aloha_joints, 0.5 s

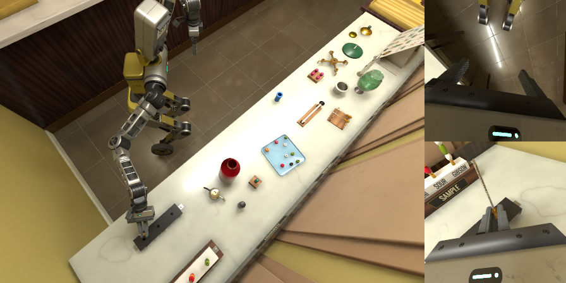R joints 107 133 -85 76 -135 52 34, 5 -883 899, 6 -86 -52, -100 -7 0, 11. L joints 154 16 -101 87 -29 102 -109, 278 27 1124, 0 0 -100, 0 100 0, 110. Torso joints 242. Base. Camera 282 -855 1905, 6 38 -92, 100 -7 4
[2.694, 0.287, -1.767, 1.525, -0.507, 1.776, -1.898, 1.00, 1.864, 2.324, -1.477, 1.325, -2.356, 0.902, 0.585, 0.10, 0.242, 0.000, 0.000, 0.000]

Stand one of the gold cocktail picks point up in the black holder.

[2.693, 0.287, -1.767, 1.524, -0.507, 1.776, -1.898, 1.00, 1.860, 2.309, -1.473, 1.294, -2.345, 0.893, 0.571, 0.00, 0.242, 0.000, 0.000, 0.000]
